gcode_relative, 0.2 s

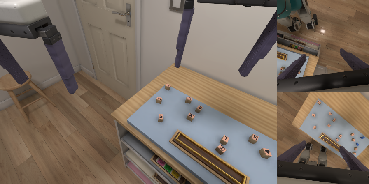R 434 -77 341, 0 0 -100, 0 -100 0, 128. L 335 286 302, 0 0 -100, 0 100 0, 128. Base. Camera 149 19 511, 69 16 -71, 23 -97 0

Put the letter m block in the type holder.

M100 (base) 1.5 0.0 -6.5
